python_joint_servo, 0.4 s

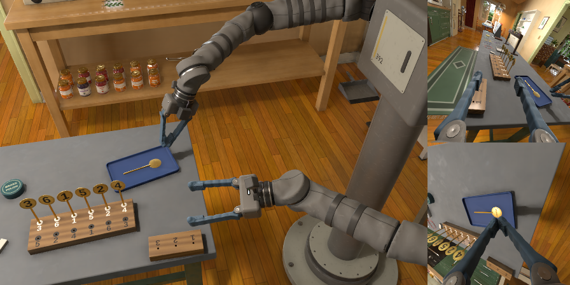R joints 80 16 -88 63 -134 76 -75, 749 -65 903, 42 11 -90, -87 -23 -43, 0. L joints 47 52 -68 106 -4 -45 -74, 698 226 956, 96 -20 -21, -17 -97 17, 80. Camera 740 779 1693, -12 -71 -69, -98 18 -2
right.servo_j([1.405, 0.284, -1.531, 1.102, -2.343, 1.321, -1.305])
right.gripper.move(0.000)
left.servo_j([0.815, 0.911, -1.182, 1.856, -0.072, -0.780, -1.296])
left.gripper.move(0.080)

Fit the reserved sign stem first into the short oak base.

right.servo_j([1.347, 0.250, -1.533, 1.028, -2.351, 1.245, -1.302])
right.gripper.move(0.001)
left.servo_j([0.859, 0.887, -1.253, 1.828, 0.132, -1.022, -1.416])
